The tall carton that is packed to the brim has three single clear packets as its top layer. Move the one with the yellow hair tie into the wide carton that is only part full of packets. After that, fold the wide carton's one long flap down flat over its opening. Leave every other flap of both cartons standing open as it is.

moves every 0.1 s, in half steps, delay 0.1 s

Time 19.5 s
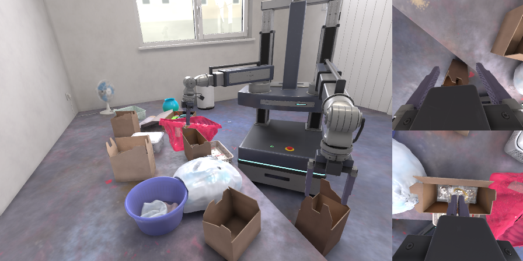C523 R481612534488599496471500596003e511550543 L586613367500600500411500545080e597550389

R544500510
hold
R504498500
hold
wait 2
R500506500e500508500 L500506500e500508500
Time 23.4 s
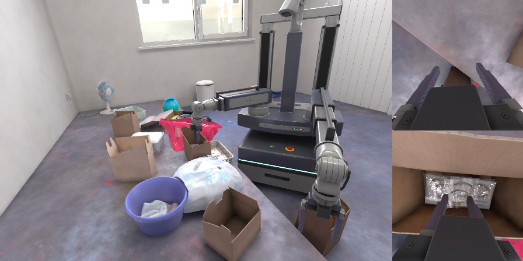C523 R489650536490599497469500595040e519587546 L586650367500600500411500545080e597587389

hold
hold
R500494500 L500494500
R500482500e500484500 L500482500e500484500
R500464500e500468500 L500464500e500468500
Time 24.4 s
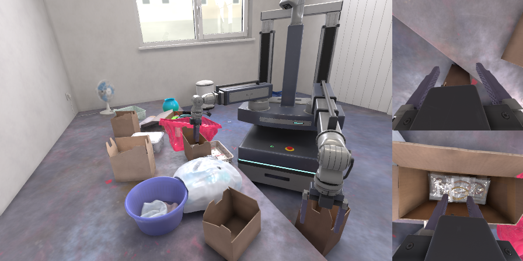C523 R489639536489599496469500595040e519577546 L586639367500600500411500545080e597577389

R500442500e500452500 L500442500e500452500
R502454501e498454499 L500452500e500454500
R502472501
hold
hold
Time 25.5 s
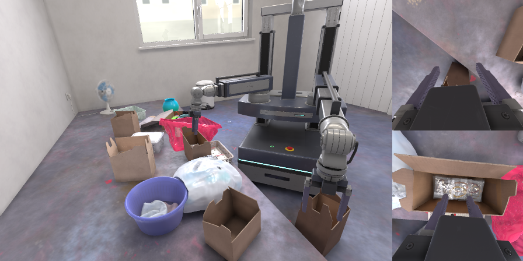C523 R487628535485599495469500595040e520566546 L586629367500600500411500545080e597566389

R429476471488500535500
R431472472488500535500
R431472472489500530500
R433476473492500523500
R449496482499500502500
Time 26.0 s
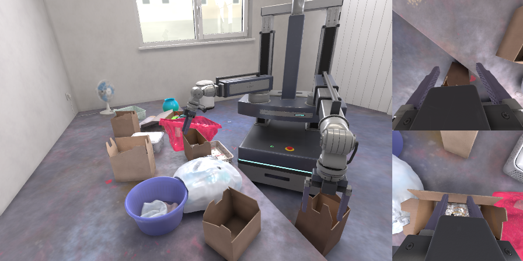C523 R471623528460591487469500595040e519566545 L586629367500600500411500545080e597566389

R468516488508500481500
R485526494511500467500
R495524497512500465500
R502520501512500465500
R510514503512500465500
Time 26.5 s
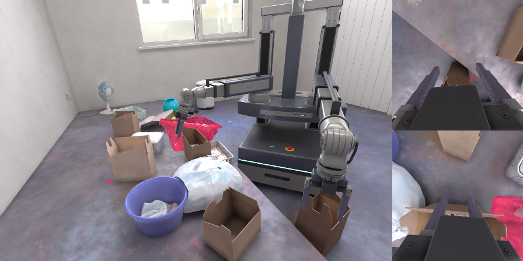C523 R463626525473596491469500595040e503566539 L586629367500600500411500545080e597566389

R521510507512500465500
R535504512511500467506
R543500516507500479500
R548498516503500490516
R550498517
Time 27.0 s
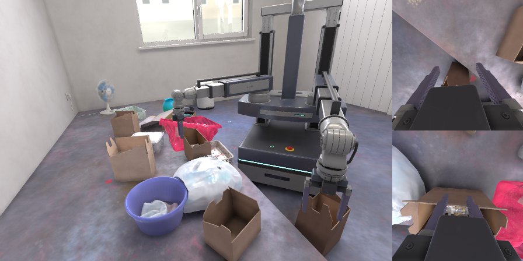C523 R468629527499600499469500595040e493566536 L586629367500600500411500545080e597566389

R550498517500500500517
R550498517
R548498516500500500505
R541498513
R529498509
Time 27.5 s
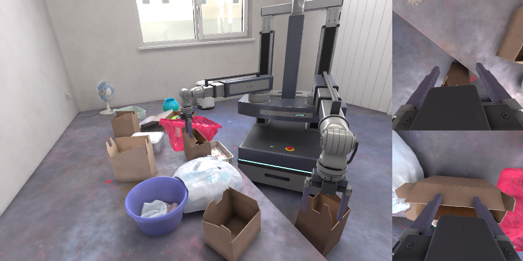C523 R481629531500600499469500595070e505566540 L586629367500600500411500545080e597566389

R515498506
hold
R500498500
hold
hold
hold
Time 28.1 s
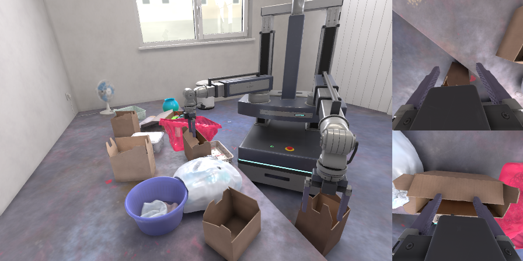C523 R484629532500600500469500595070e508566541 L586629367500600500411500545080e597566389

hold
R500500500 L503500499
R500502500 L503502499
R500504500 L500504500
R500504500 L499504502
R500504500 L500504500
R500504500 L500506500
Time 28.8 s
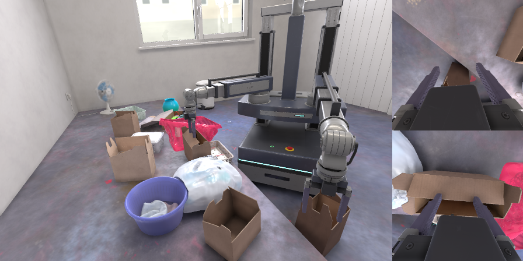C523 R484630532500600500469500595070e508567541 L586630367500600500411500545080e597567389

R500506500 L500506500
R500508500 L500508500
R500508500 L500508500
R502508501 L500508500
R502508501 L500508500
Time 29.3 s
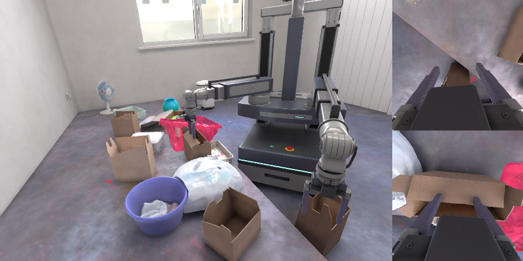C523 R484632532500600500469500595070e508569541 L586632367500600500411500545080e597569389

R500508500 L500508500
R500510500 L500510500
R500510500 L500510500
R500510500 L502510501
R500508500 L502508501
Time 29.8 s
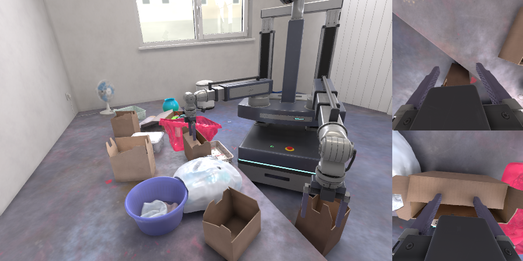C523 R484635532500600500469500595070e508572541 L586635367500600500411500545080e597572389

R500508500 L500508500
R502508501 L500510500
R500510500 L500510500
R500508500 L500508500
R500506500 L501506498
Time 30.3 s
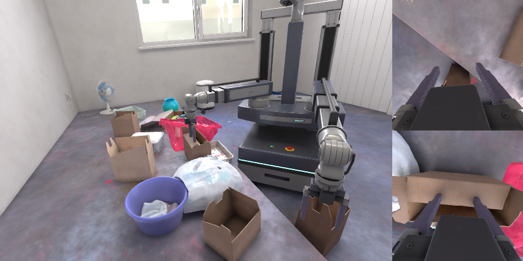C523 R484637532500600500469500595070e508574541 L586637367500600500411500545080e597574389

R500506500 L500506500
R500506500 L500506500
R500498500e500498500 L500496500e500498500
hold
R500496500500500500500 L500496500
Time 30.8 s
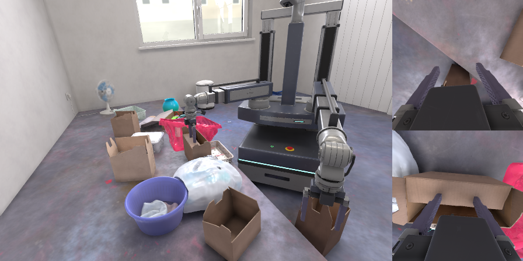C523 R484638532500600500469500595069e508576541 L586638367500600500411500545080e597576389

R500498500
L500498500
R500494500 L500494500
R500484500e498486499 L500484500e500486500
R500468500e498470499 L500468500e500470500
R500452500e500458500 L500452500e500458500
R500438500e500450500 L500438500e500450500
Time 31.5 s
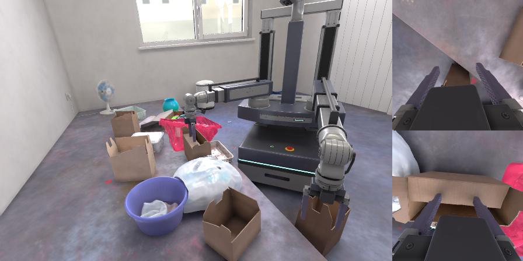C523 R484635532499600500469500595070e508573541 L586635367500600500411500545080e597573389

R500436500e500450500 L500436500e500450500
R500434500e500452500 L500434500e500452500
R500436500e500450500 L500436500e500450500
R500436500e500452500 L500436500e500452500
R500436500e500452500 L500436500e500452500
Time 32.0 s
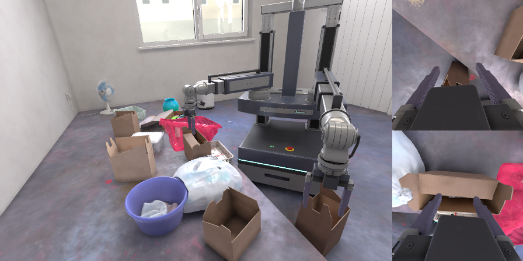C523 R484623532499600500469500595070e508560541 L586623367500600500411500545080e597560389

R500444500e500452500 L500444500e500452500
R502458501e500460500 L502458501e500460500
hold
hold
hold
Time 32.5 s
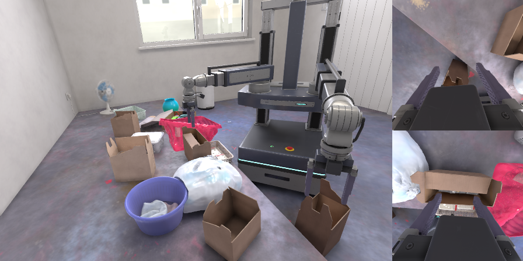C523 R484613533499600500469500595070e508550541 L586612367500600500411500545080e597550389

hold
L500498500
hold
hold
hold
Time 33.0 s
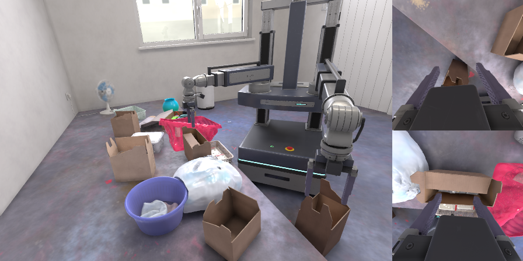C523 R484613533499600500469500595070e508550541 L586613367500600500411500545080e597550389

hold
hold
hold
hold
hold
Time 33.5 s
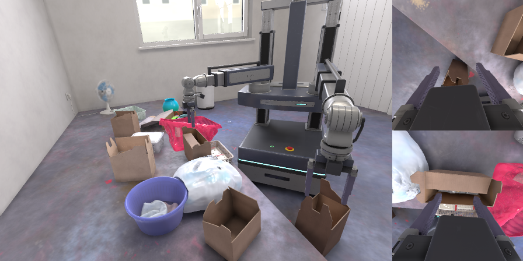C523 R484613533499600500469500595070e508550541 L586613367500600500411500545080e597550389

done
